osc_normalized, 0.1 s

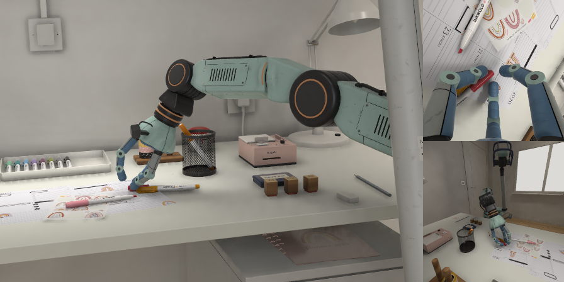R 628 488 26, 13 50 -85, 95 18 25, 23, tips 0 -19 146, 17 9 147, -17 10 146. Camera -855 698 423, 95 -25 -21, -26 -97 -2

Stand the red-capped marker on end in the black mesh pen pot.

[-0.001, 0.000, -0.013, 0.000, 0.000, 0.000, 0.68, 0.000, 0.000, 0.000, 0.000, 0.000, 0.000, 0.000, 0.000, 0.000]
